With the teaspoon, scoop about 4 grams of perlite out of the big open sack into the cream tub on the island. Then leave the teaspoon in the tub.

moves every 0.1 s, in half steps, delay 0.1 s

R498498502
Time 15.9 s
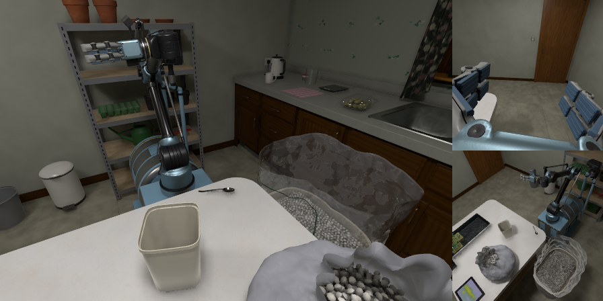C530 R395519432410507457458515590120

R504502502498498496500
R512508501498496490495
R528518499493492478500
R546528494488490465494
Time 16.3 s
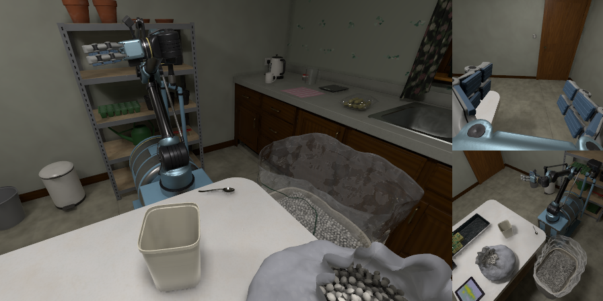C530 R399522431413516453457523587113

R562540491486490453500
R572550488483494445494
R578558488483504439500
R579560486487514437494
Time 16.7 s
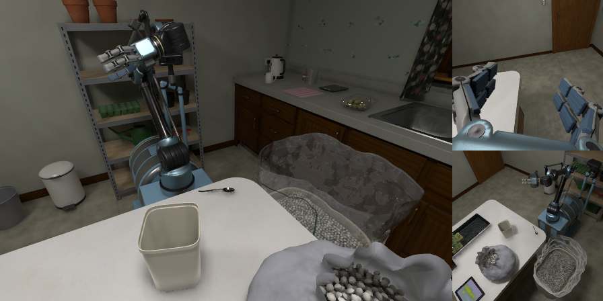C530 R413532429424539448468546583104

R580562488489524436500
R580564488489532436495
R578566490491540438500
R574564490495546442495
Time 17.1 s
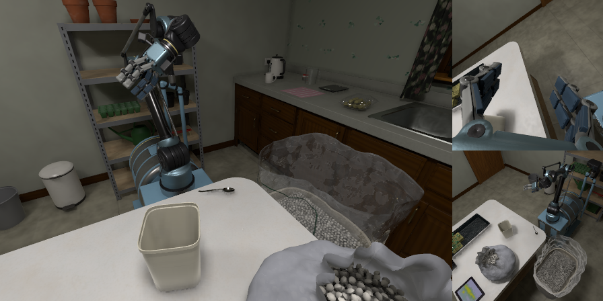C530 R430546427438567460511559580093

R572562492497550444500
R568560493497552448495
R566558493498554450500
R564556493500558452495
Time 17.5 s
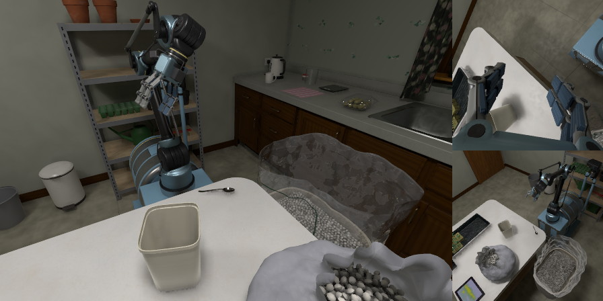C530 R445559425455587479560547565083

R560556493502560456500
R558556493504560458495
R556554493504562460500
R554552493506564462496
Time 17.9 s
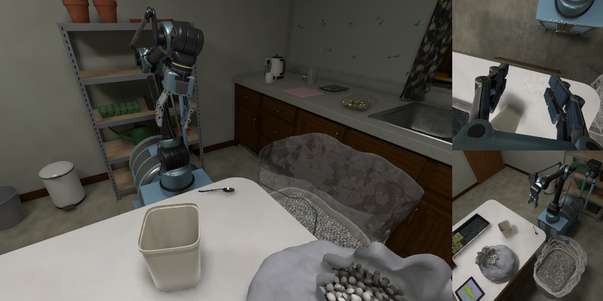C530 R458572424478598496593522530072

R552552493508564464500
R548550492510564465496
R544548490512564465500
R542548490514566467497
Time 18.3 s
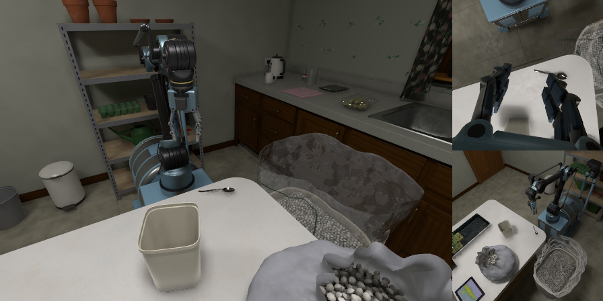C530 R470584421508599510597494478062

R538548490516566467500
R533546488516564467500
R529546489518562467500
R526546491520562469500
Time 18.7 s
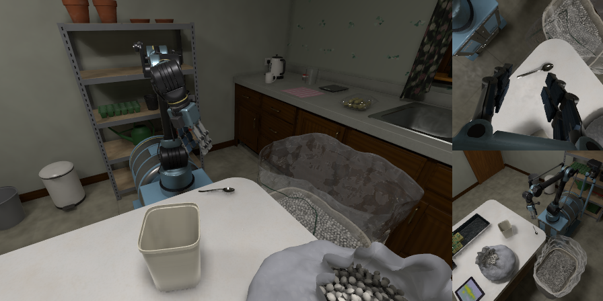C530 R478594419532594513577482439061

R521546489524562469500
R517546489526560467500
R513548489526560467500
R509548490528558467500
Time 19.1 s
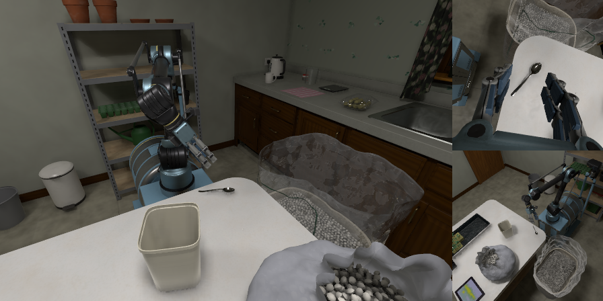C530 R483606417561579509532486406061

R508544492528550469500
R504538494525542471500
R502528496517530477500
R500516498509520486500
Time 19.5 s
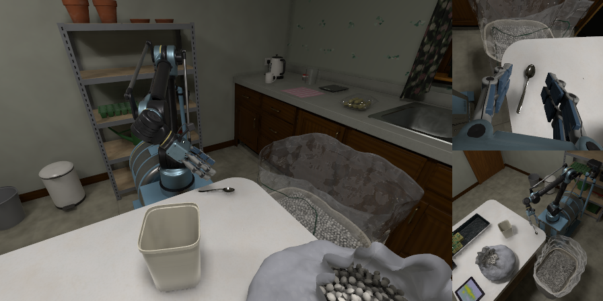C530 R484613415577564502503499400061

R498508500504510494500
hold
R498498502500500500500
hold
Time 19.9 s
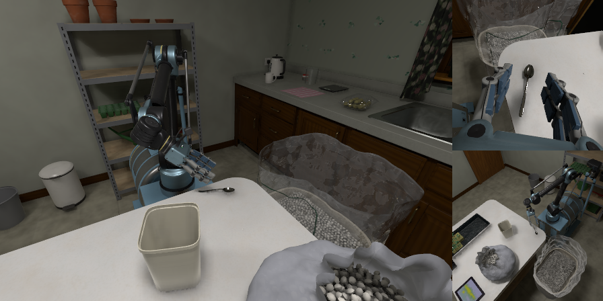C530 R484614415578563500501500400061

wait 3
R498496502
hold
hold
R498500502500500500491
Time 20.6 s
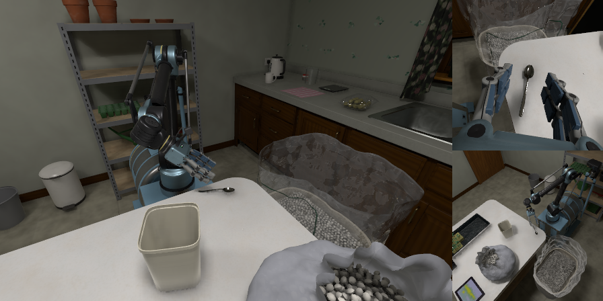C530 R484614415578563500501500400061

R498508502
R502518498500502500471
R506536494
R506550494500502500486
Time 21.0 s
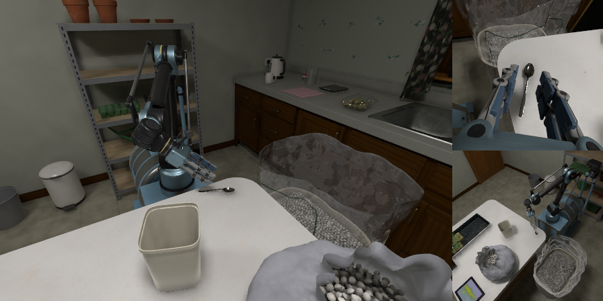C530 R485620413578563500500500400028

R504548496500502500500
R500538500
R498528502
R498520502
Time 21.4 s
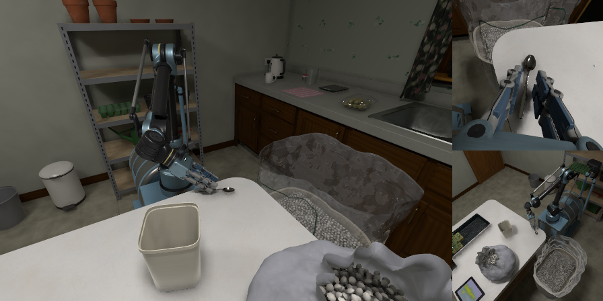C530 R486629413578563499499500400027

hold
R498500502
hold
R498500502500500500490
R498500502500500500490
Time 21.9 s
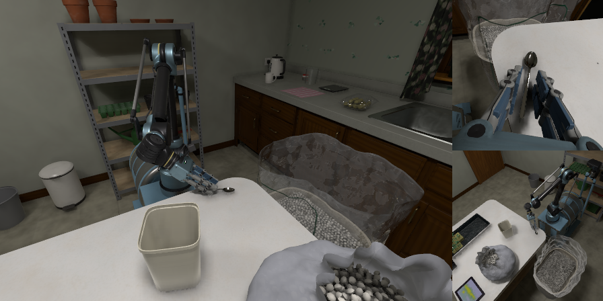C530 R486629413578563499499500400026

R498500502500500502490
R500498502500500502483
hold
R498498502
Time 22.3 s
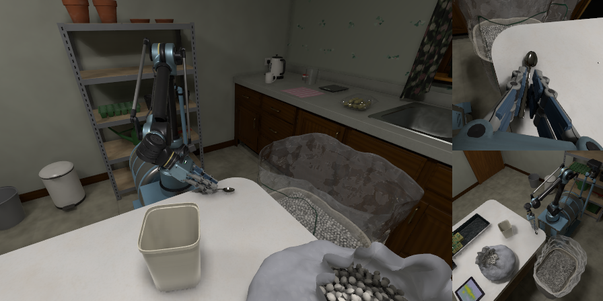C530 R486630413578563499499500400007

hold
hold
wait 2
R498484500
R502468502
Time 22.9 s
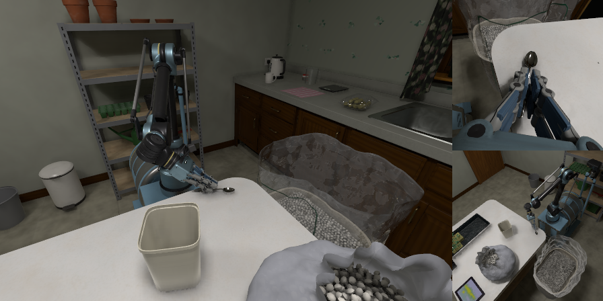C530 R486629413578563499499500400006

R516446503498490500500
R534428502498480498500
R550418504500470498500
R562418505502464498500
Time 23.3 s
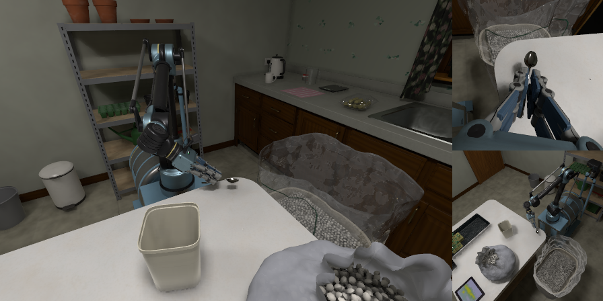C530 R492615414576564509512500401006

R574424506502462498500
R585434510500460500500
R593446515498462500500
R601458519498464500500
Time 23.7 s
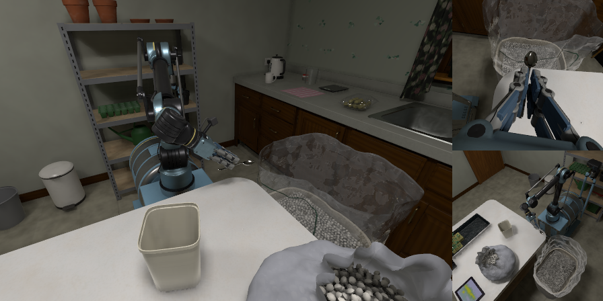C530 R510601416570565530540500408006

R605468523498464502500
R607478525498466504500
R607484527498468504500
R607488527498470502500
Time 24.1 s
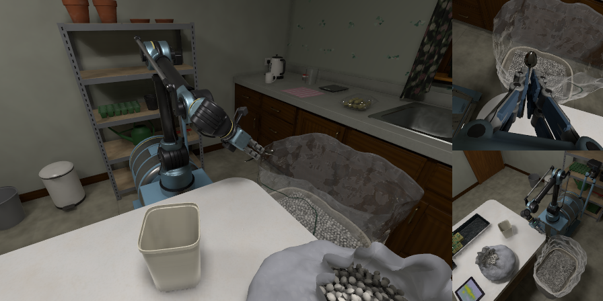C530 R533596421557568545562500421006

R607492527496470502500
R608494529496472502500
R610494531496472502500
R610496531496472502500
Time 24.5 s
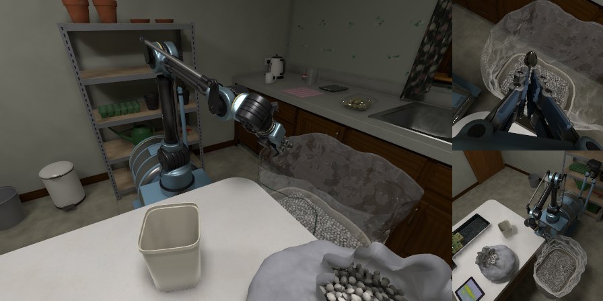C530 R556594427544571554577500436006

R608498531494472502500
R608498533494472502500
R608502533494472502500
R608510533494472502500
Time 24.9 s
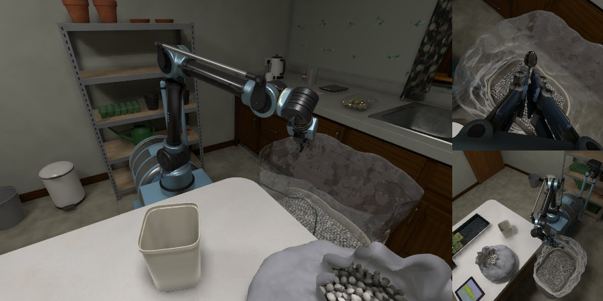C530 R579594434530575559589500454006

R602522533490470504500
R596536533488470505500
R577558528486474503500
R553578521484476503500
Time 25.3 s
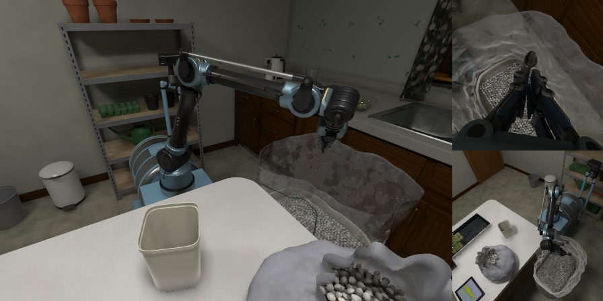C530 R599603441514581557597500475006

R529584513484482503500
R512580507484486503500
R504558506488492503500
R500536504492494502500
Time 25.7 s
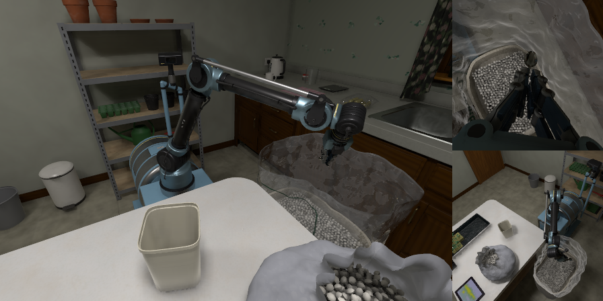C530 R603620443507587549599500486006

R500514502
R500502502
hold
hold
R498508500
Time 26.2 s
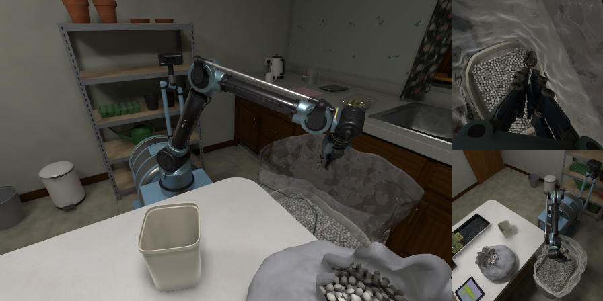C530 R603622443506588548599500487006

R498524498498500500500
R498550494494500500500
R498572490492500500500
R495588486490500500500
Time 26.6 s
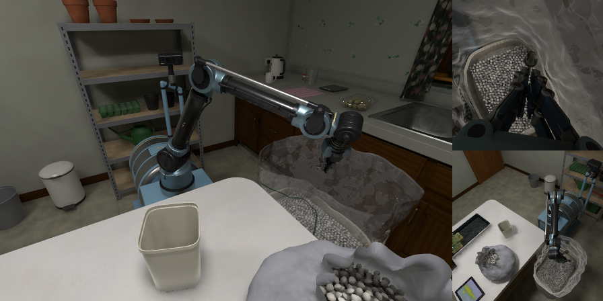C530 R603630442506589546599500487006

R495596486488500503500
R495598486488500503500
R495598486488500503500
R493598486488500501500
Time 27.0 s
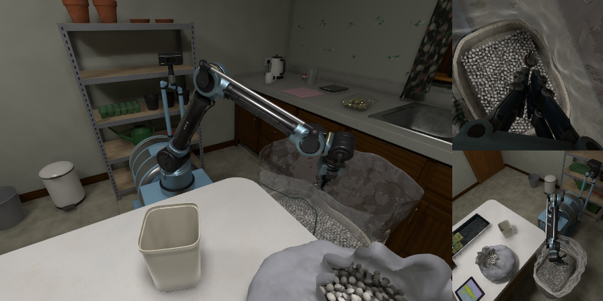C530 R602652439505592539599500487006

R495598486490500500500
R495598486490500502500
R495598486488500503500
R498590494
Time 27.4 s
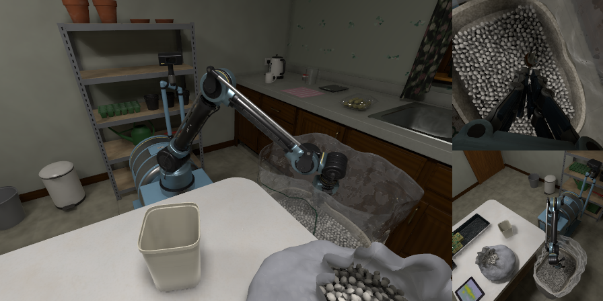C530 R601674435504595532599500487006

R498580504496500502500
R501562514500500500500
R503544520504500500500
R503532524506500500500
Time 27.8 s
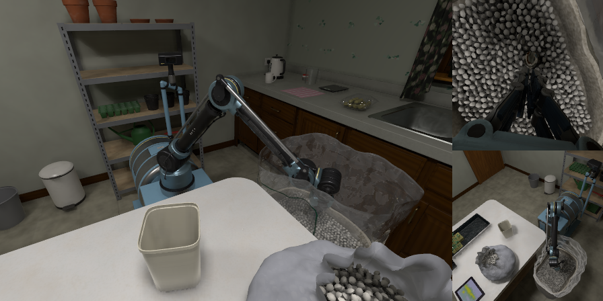C530 R601691436504595530599500487006

R503530526506500500500
R503526526508500498500
R503524526510500498500
R503518526512500499500
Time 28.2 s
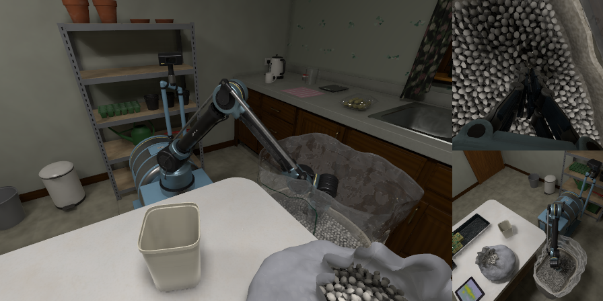C530 R602698442505593536599500487006

R503512528516500497500
R503508528518500497500
R503508528520500497500
R505508528520500497500
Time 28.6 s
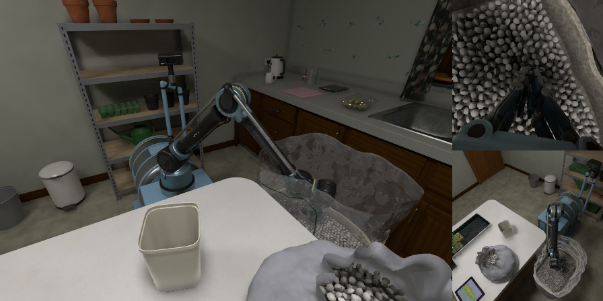C530 R603701448506588546599500487006

R503508528520500497500
R503504526522500497500
R503500520524500497500
R501492512526500497500
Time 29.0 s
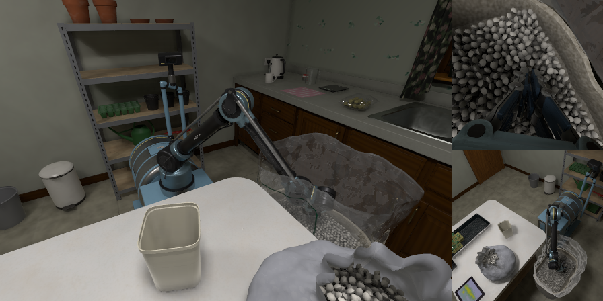C530 R604702453508580560599500487006

R500482508528500495500
R500472504528500495500
R500462502524500497500
R500442502516500497500
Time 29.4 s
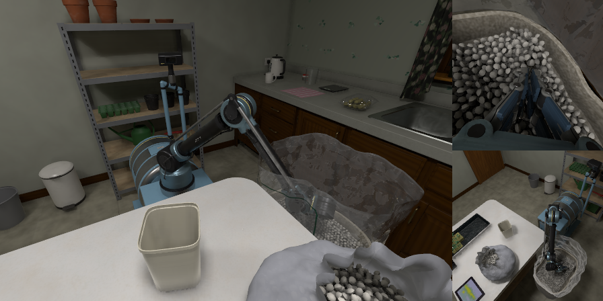C530 R604697454510565575599500487006

R500422504
R500414502
R500412502
R500412502
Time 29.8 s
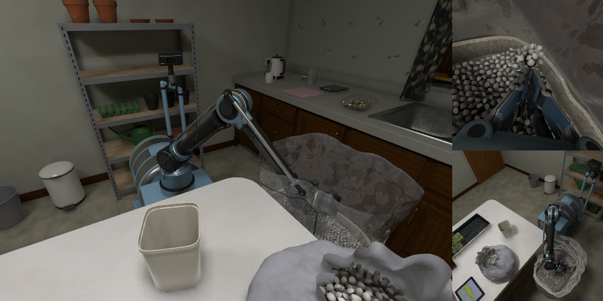C530 R604682454510563577599500487006

R498412502500500500500
R498414502
R500420502
R500438502
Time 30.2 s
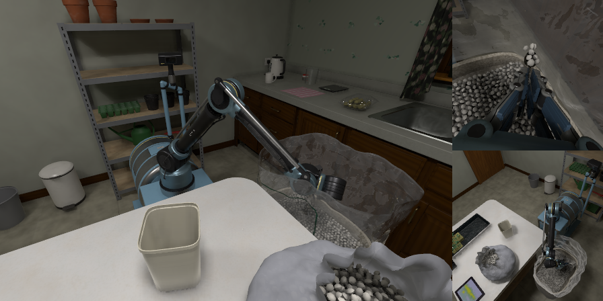C530 R604664454510563577599500487006

R500460502
R500480502
hold
hold
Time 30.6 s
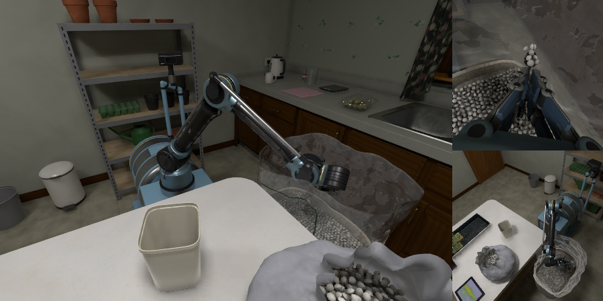C530 R604656454510563577599500487006

hold
R498488502
R498476502
R498454502500502500500
